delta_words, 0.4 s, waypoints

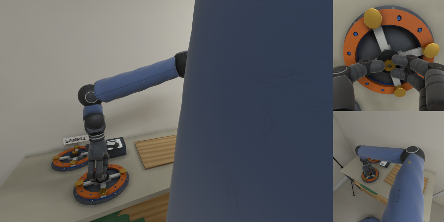R -291 450 568, 0 100 0, 5 0 -100, 12, tips 0 -19 158, 15 15 160, -15 15 160. Base. Camera 491, 0 26 97, 100 1 0

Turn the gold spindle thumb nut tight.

R right 2 down 1 near 1 cw 42 close 12t500512494i500491496m500491495 B500500500
